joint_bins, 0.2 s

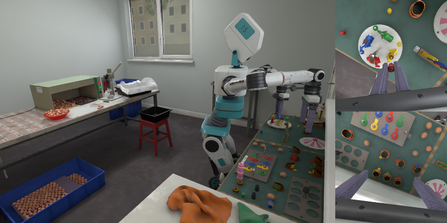R joints 130 63 -123 101 -73 90 -145, 440 -363 1002, 0 0 -100, 4 100 0, 128. L joints 92 39 -96 116 -90 85 102, 390 133 887, 0 -1 -100, 43 -90 1, 17. Torso joints 337. Base. Camera 114 -1532 1448, -33 89 -33, 94 33 -4

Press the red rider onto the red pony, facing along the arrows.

128 128 128 128 128 128 128 255 123 146 125 140 119 124 187 0 129 128 128 128
